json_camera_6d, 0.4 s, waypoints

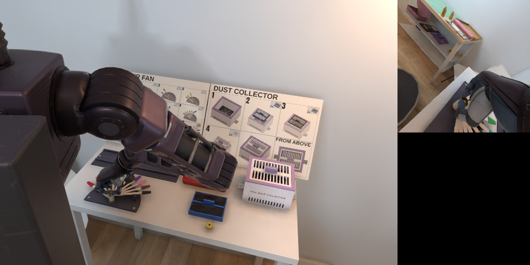R -282 196 921, -7 85 52, -100 -9 3, 3, tips 15 26 90, 15 47 92, 6 37 57, -8 34 51, -17 32 46. Base. Camera 722, 5 -84 -55
{"arm": {"position": [-0.282, 0.196, 0.921], "rotation": [-0.071, 0.520, -0.851, -0.995, -0.093, 0.027], "gripper": 0.003, "thumb": [0.015, 0.026, 0.090], "index": [0.015, 0.047, 0.092], "middle": [0.006, 0.037, 0.057], "ring": [-0.008, 0.034, 0.051], "little": [-0.017, 0.032, 0.046]}, "base": [0.000, 0.000, 0.000]}

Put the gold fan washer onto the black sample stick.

{"arm": {"position": [-0.283, 0.200, 0.923], "rotation": [-0.071, 0.520, -0.851, -0.995, -0.092, 0.027], "gripper": 0.000, "thumb": [0.014, 0.028, 0.090], "index": [0.015, 0.046, 0.091], "middle": [0.006, 0.037, 0.057], "ring": [-0.008, 0.034, 0.051], "little": [-0.017, 0.032, 0.046]}, "base": [0.000, 0.000, 0.000]}
